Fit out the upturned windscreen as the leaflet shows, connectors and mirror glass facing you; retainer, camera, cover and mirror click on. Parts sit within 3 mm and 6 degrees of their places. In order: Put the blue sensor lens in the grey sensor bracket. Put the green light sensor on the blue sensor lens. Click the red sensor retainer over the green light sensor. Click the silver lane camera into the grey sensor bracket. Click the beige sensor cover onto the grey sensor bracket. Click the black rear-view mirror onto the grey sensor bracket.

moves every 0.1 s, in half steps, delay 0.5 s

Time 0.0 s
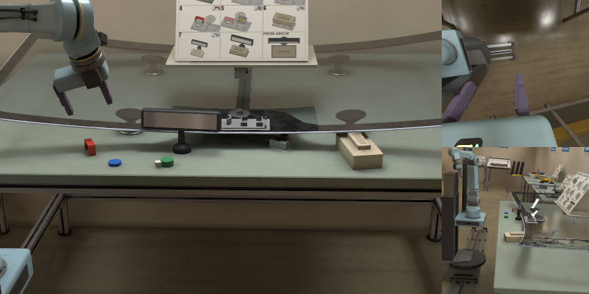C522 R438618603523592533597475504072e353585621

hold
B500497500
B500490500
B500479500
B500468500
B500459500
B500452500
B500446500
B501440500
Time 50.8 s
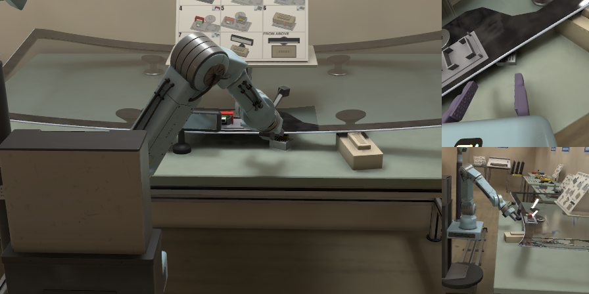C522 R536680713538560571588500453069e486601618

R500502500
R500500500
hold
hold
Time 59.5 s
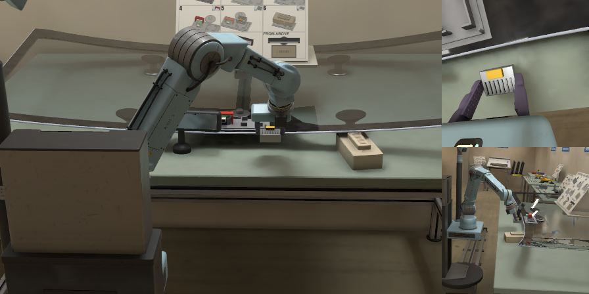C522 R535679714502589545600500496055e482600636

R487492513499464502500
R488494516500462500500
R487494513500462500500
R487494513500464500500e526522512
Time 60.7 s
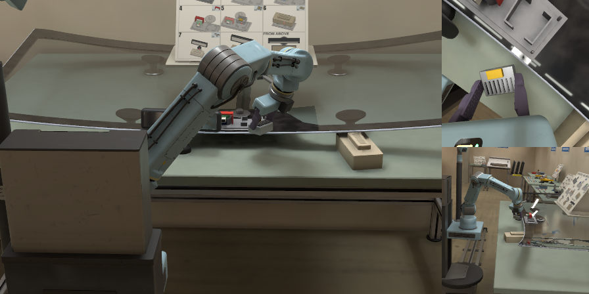C522 R526674723466589531567500574055e497613640

R487496513499462502500
R490496512499462502500
R490494512500464500500
R491496511500466500500
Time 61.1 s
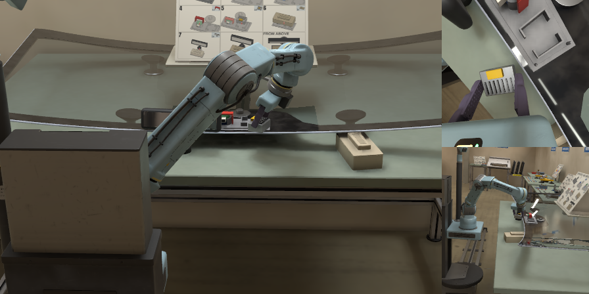C522 R524673726459589520544500590055e500617646

R493498507500478500500e504516519
hold
hold
hold
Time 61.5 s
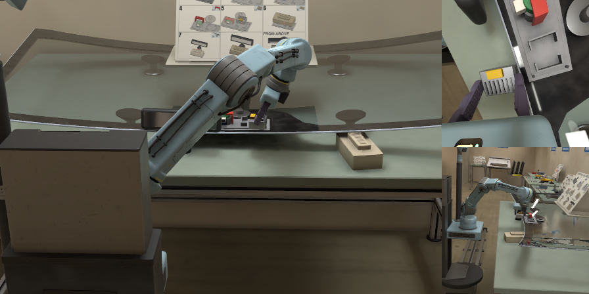C522 R521672728455589509519500598055e502622654

R495498504498484499500
R492496509498468499500
R489496514499464502500
R490496512499462502500
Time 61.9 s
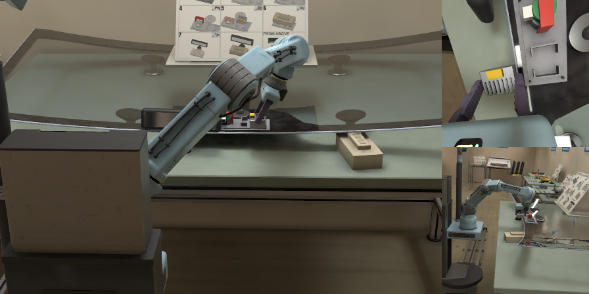C522 R520671730455589502503500600055e502625658

R490496512500462500500
R490496512500462500500
R491496511500464500500
R490498512500462500500
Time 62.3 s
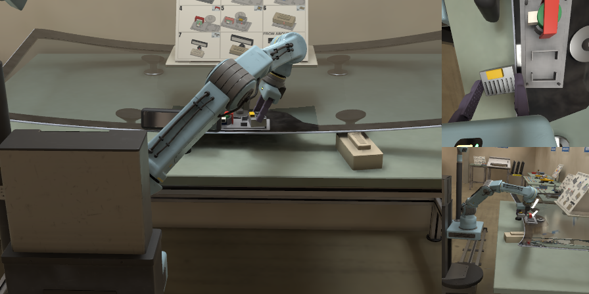C522 R519671731455589494487500599055e501626661

R491498513498462499500
R491498513498462499500
R490498512500462500500
R492496512500462500500
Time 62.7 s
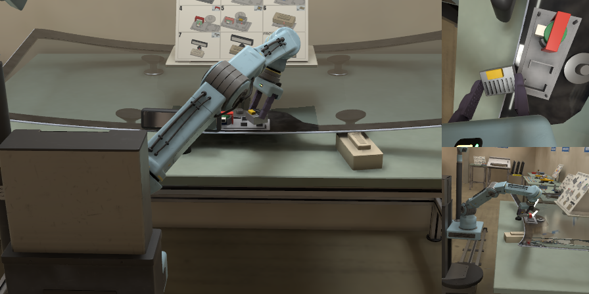C522 R516670734458589482459500591055e498630671

R492498512500468500500
R494498510500474500500
R496498507500476500500e471498524
R495498508500474500500e463498529
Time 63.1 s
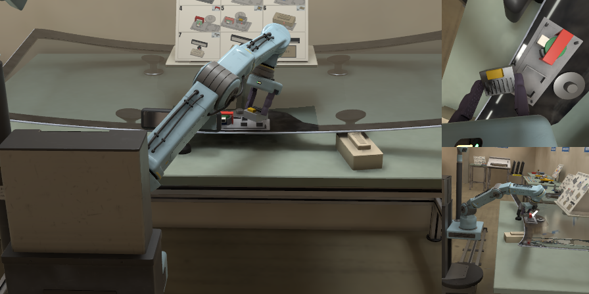C522 R514669736466589470435500576055e492633680

R495498508500474500500e460500529
R494498510499472497500e464502527
R492498512499468497500e469506526
R494500513498464499500e475508520
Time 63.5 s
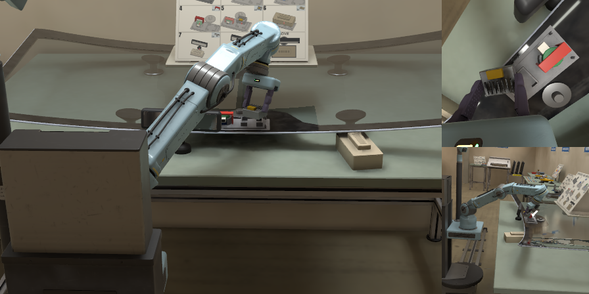C522 R513669738472589464421500561055e487634686

R496502514500464500500e481504514
R494504513500466500500
R495510511498470499500
R496514510500478500500
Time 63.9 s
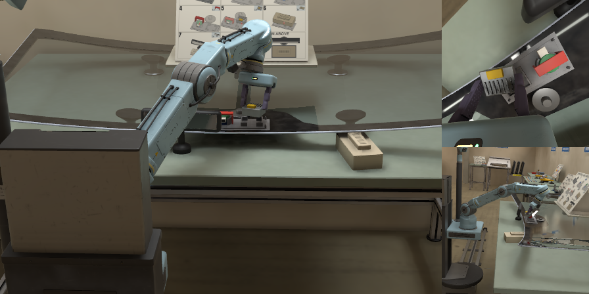C522 R512669740480589459410500544055e479634692

R497520505500488500500
R500518500
R500510500
R500504500
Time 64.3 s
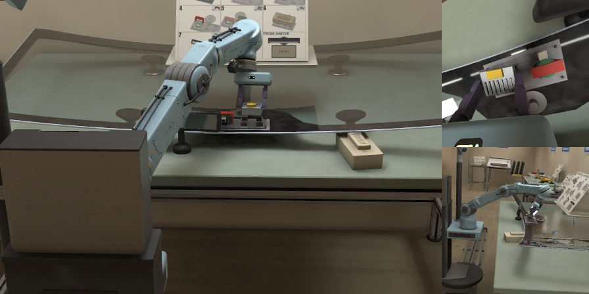C522 R510670743493589455401500515055e474635696

hold
hold
hold
hold
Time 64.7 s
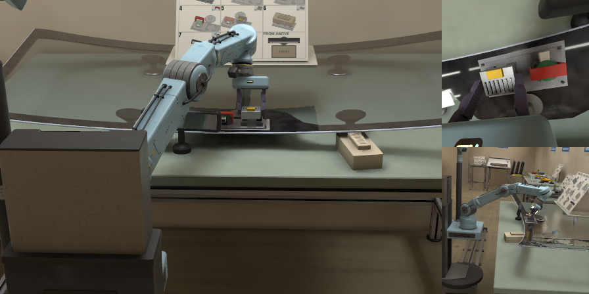C522 R510673744497589455400500508055e473634695

hold
R502500501499498502500
R504504500498496503500
R504508500495496504500
R500508500
R499510502
R501510498
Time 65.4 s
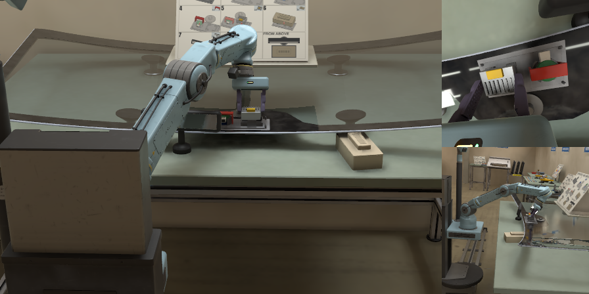C522 R510674744497589455400500508055e473634695

R501510498
R500510500
R500514500
R500516500
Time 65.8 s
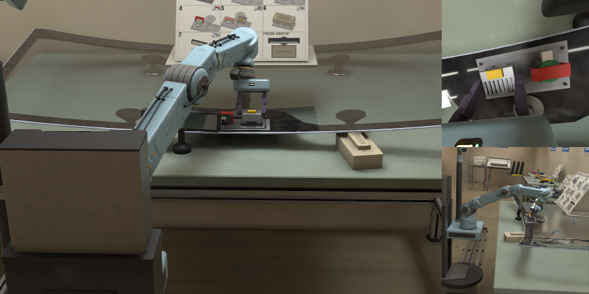C522 R510675745496588452400498505055e474637697

R500516500
R500520500
R502522501
R502520501
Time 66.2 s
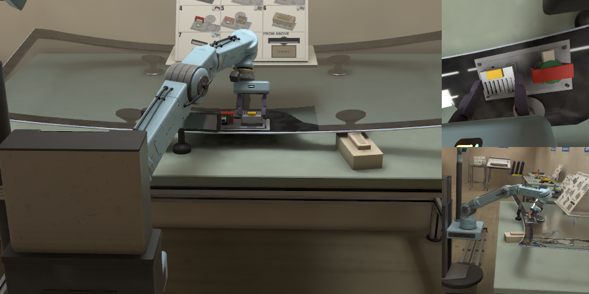C522 R510677744496588453400498506055e474636697

R502522501
R502500501500500500500
R502500501501500503500
hold
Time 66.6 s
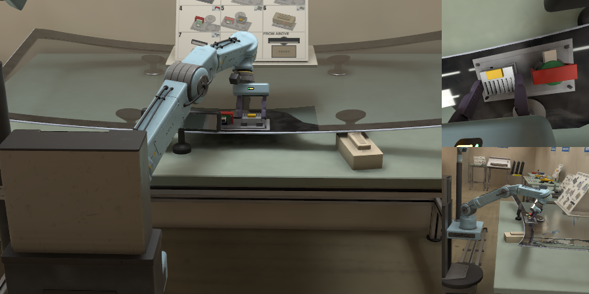C522 R510678744497588453400499506055e474636696

hold
hold
hold
R500500500
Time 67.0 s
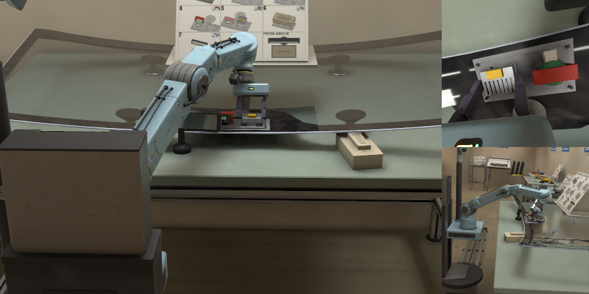C522 R510678744497588453400499506055e474635696

R500498500
hold
hold
hold
R500498500499500502510
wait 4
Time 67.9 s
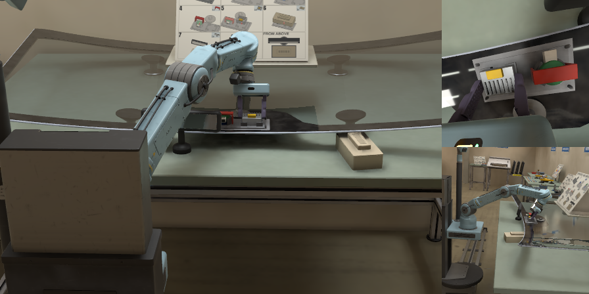C522 R510678744496588453400499506055e474635696

hold
R497490501
R501478498503498499482
R520468487510498499500
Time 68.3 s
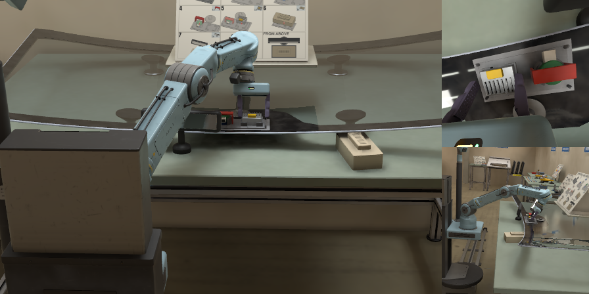C522 R510678744496588453400498506065e474636697

R548466474520496498500
R572472461527494498500
R585482457533494497500
R591488454537494498500
R589490453537492498500
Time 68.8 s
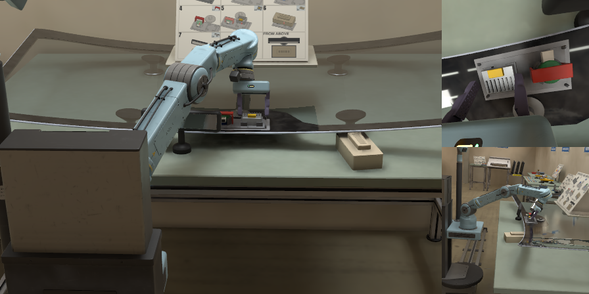C522 R510676744496588453400498505065e473635696

R591494454536492499500
R591498454536494499500
R591502454536494499500
R592504452538492500500
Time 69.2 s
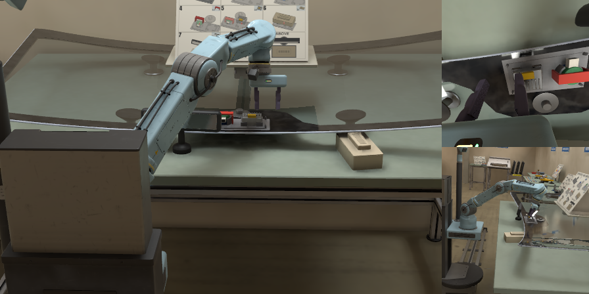C522 R525670737498596471400498501047e481626684

R592508452538494500500
R589512453538494500500
R587516453535494501500
R585518457534494503500
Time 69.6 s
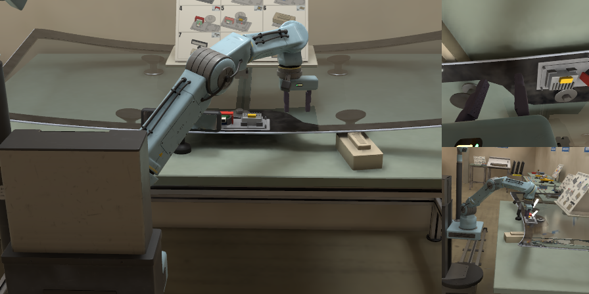C522 R542669729498600494400498496047e490620668

R570516464529494502500
R555512469523496501500
R537508479516498501500
R522506488509500501500
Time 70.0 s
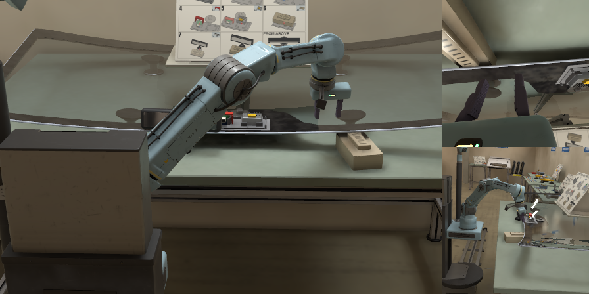C522 R565670718497597526400499491047e502623654

R509502496504500500500
R503500499
hold
hold
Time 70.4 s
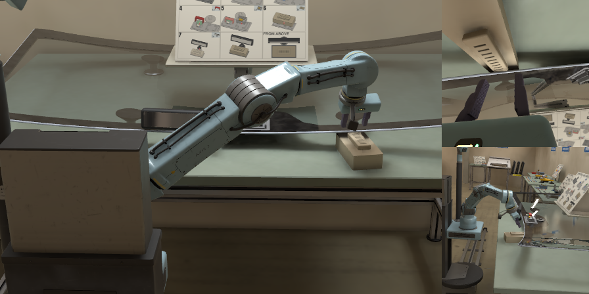C522 R581673710494589546401500487047e513633646

hold
hold
hold
R501512506
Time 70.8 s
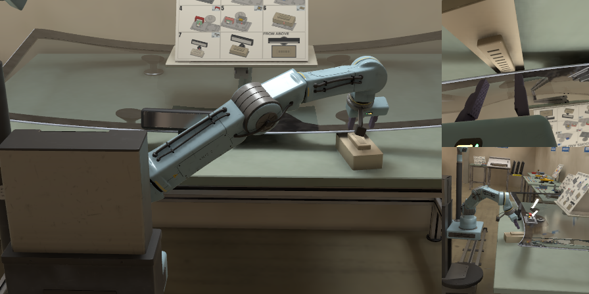C522 R584674709493587550401500486047e515636644

R501524510500502500500
R501538513500504500500
R500544512e505506489
R500540507500502500500
R502526501
R503510499
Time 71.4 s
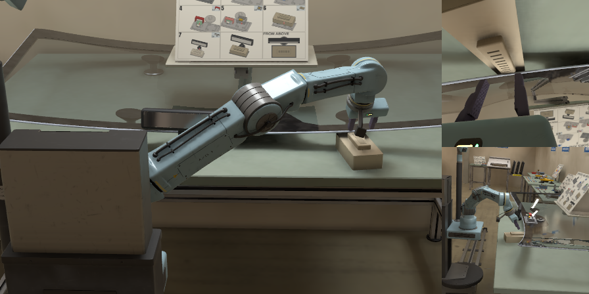C522 R584676710493587550401500487047e515636645

R506504499
hold
R502500501
hold
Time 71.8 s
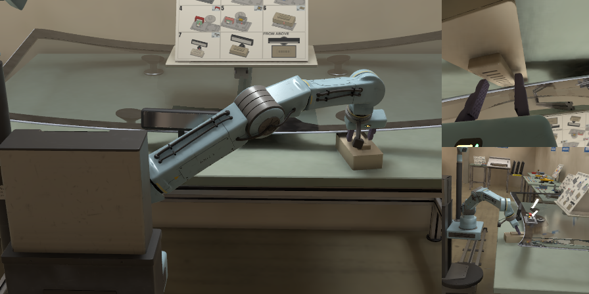C522 R584684712494587550401500489047e517637643

R500500500500500500479
hold
hold
hold
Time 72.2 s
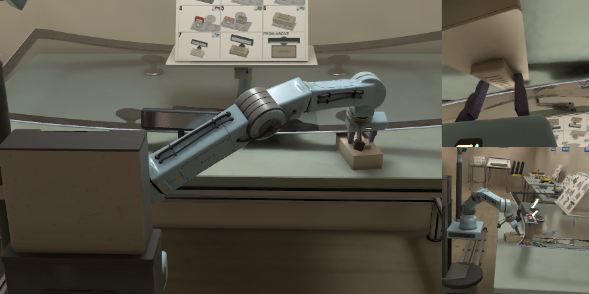C522 R584685712494587550401500489047e517638644

hold
hold
hold
hold
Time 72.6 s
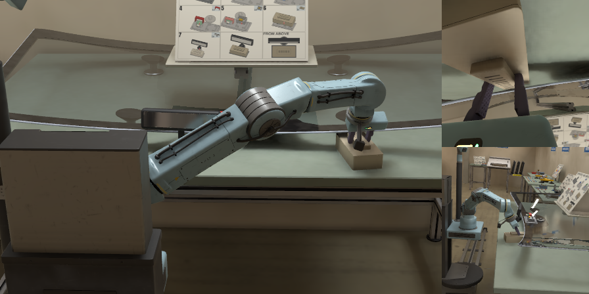C522 R584685712494587550401500489036e517639644

R499498487
R498498473
R497498453
R493496444
R493482444
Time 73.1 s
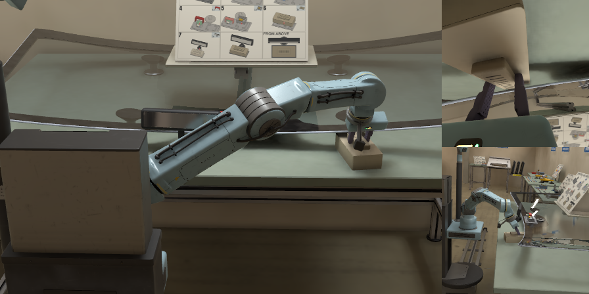C522 R584685712494587550401500489035e517639644

R495466456
R497440475
R500418488
R498410499
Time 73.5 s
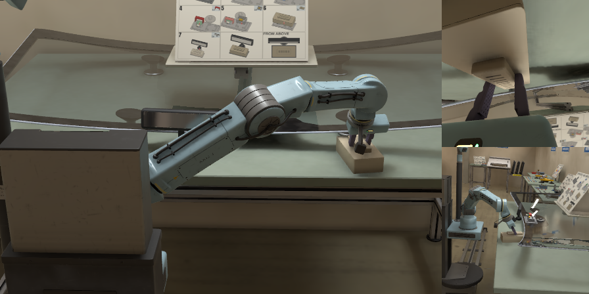C522 R584685704494587550401500489035e517635639

R496410500500502500500
R490412505500506500500
R481420511500512500500
R464434527500524500500
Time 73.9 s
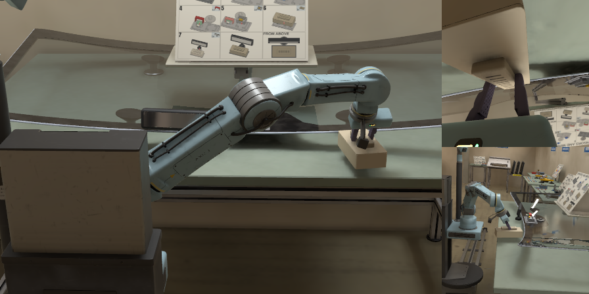C522 R583677696494586550401500489035e514629632

R450450534500532500500
R444460540501536498500
R445466541501538498500
R443468542500538500500
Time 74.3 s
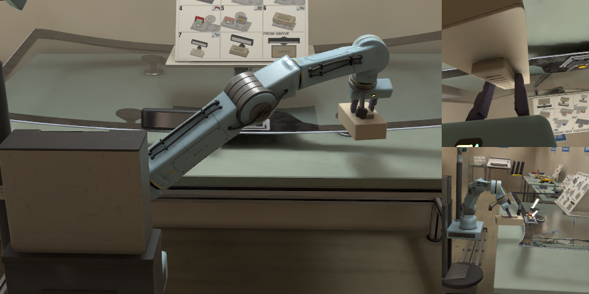C522 R583657696496587550400500491035e512627637

R444472540500536500500
R445476538500536500500
R445480538500538500500
R445486538500538500500
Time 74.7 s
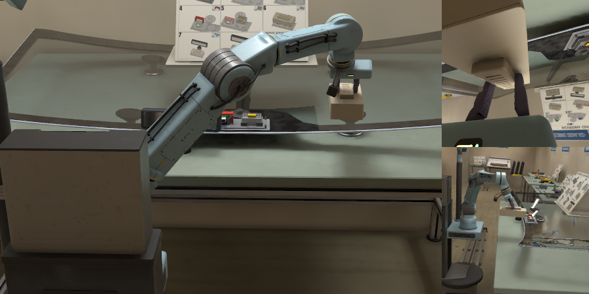C522 R571645704509586550401500517035e499613637

R442488539500538500500
R442492539500538500500
R445496538500536500500
R445500538500536500500
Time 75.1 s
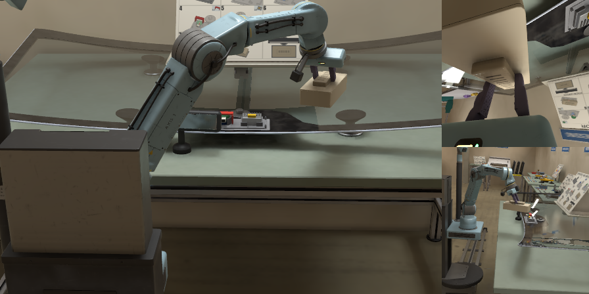C522 R560639711520586546409500541035e484602639

R443502537501538498500
R443506537500538500500
R443510537500538500500
R442512539500538500500
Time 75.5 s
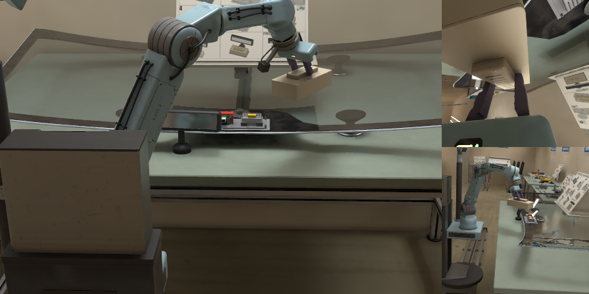C522 R547637720533587538424500565035e471596644

R442514539500538500500
R443518537500538500500
R443522537502538501500
R440524538502538501500e486514541
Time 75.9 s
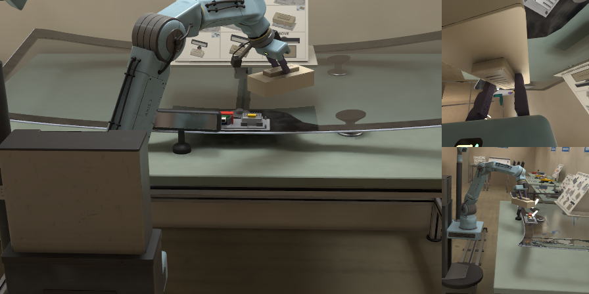C522 R535638727542586527445500584035e461594650

R443526537500536500500
R451536533500532500500
R456546529500528500500
R475554517500516500500
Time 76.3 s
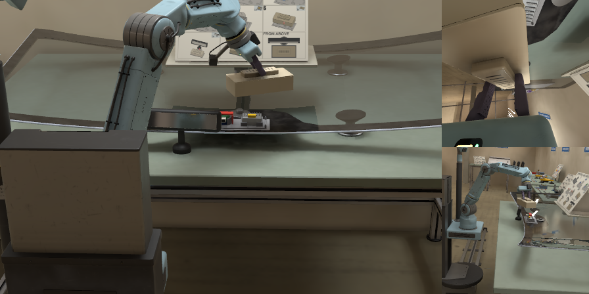C522 R522641735548587514472500596035e455595658

R490558508500506500500
R500546500
R497526501
R498512499
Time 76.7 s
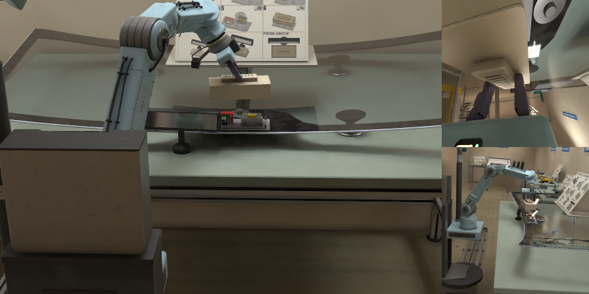C522 R509647743550586501499500600035e451599667

hold
hold
hold
hold
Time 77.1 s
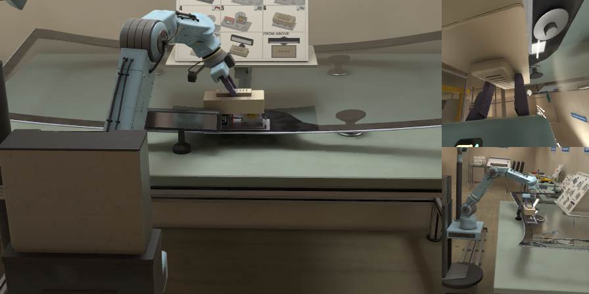C522 R506659745550586497507500600035e451601671

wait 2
R508500510
R519506519501502503500
R522522521
R520534517502502501500
R511532512
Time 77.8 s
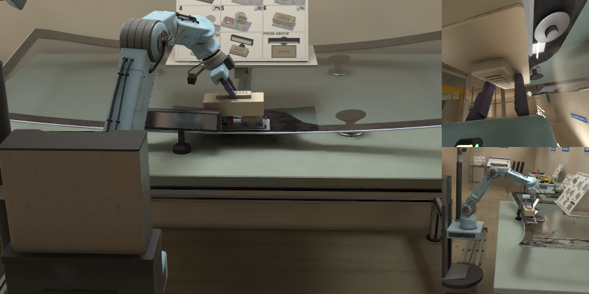C522 R505660745550586497506500600035e451601671

R502524504
R498510499
hold
R500500500
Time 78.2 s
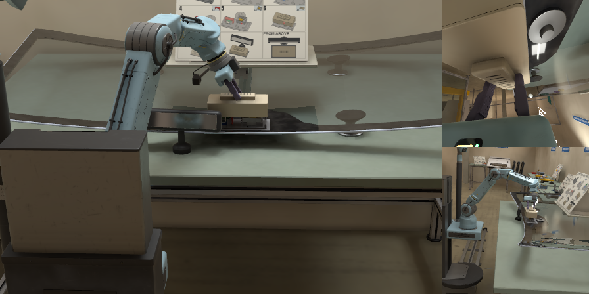C522 R509664749549587496508500600035e453604675

hold
hold
R500502500
R500506500
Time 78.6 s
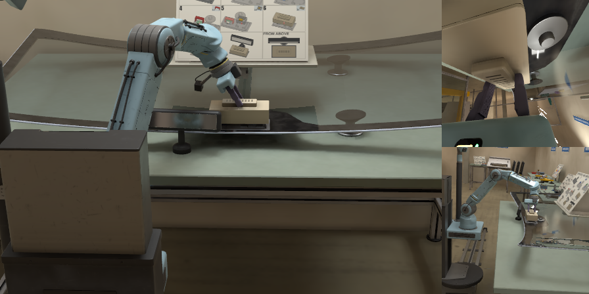C522 R510668750549587497508499600035e454606677

R500508500
R500508500
R499512502
R501512503
R501512503
R502512501
R502510501
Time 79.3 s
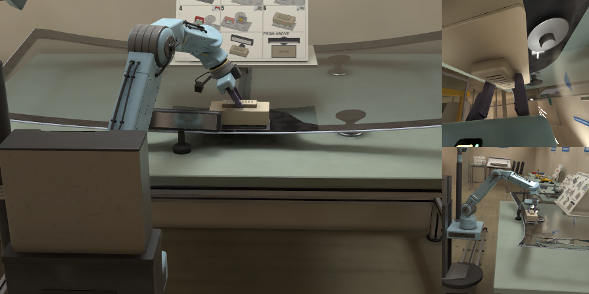C522 R510669750549587497508499600035e454606677

R502512504
R502516504
R503518502
R503524502
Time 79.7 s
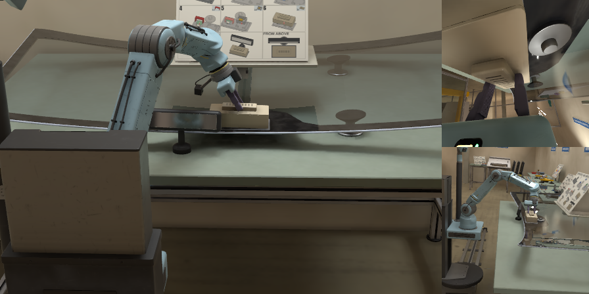C522 R510671749548588496507500600035e455607678

R505526503
R502502501500500500500
R503502502
R503502502502500501500
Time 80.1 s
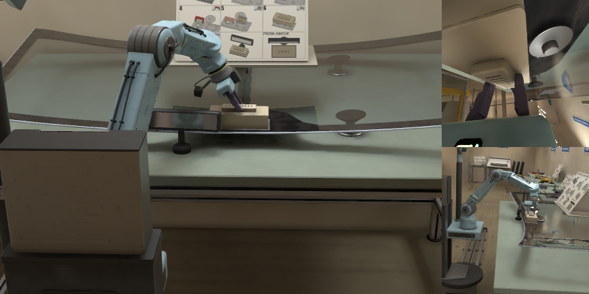C522 R509672749549587496508500600035e454607678

hold
hold
hold
hold
